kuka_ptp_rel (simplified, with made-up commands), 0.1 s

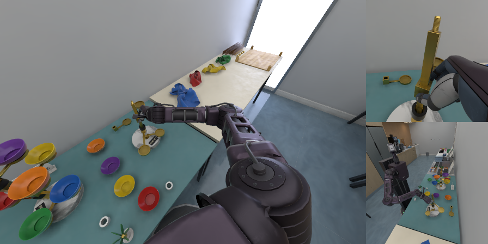R joints 54 46 -68 108 20 -57 101, 584 -109 190, 34 46 -82, 91 -37 16, 9, tips 13 25 104, 13 55 105, 5 38 53, -9 35 47, -18 35 42. Torso joints 672. Base. Head -36 49. Camera 115 -48 650, 53 -38 -76, -58 -81 0

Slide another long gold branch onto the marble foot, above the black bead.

PTP_REL {A1 -1.20, A2 -0.46, A3 0.04, A4 -1.08, A5 -1.32, A6 1.07, A7 0.31}
GRIP(0.0)
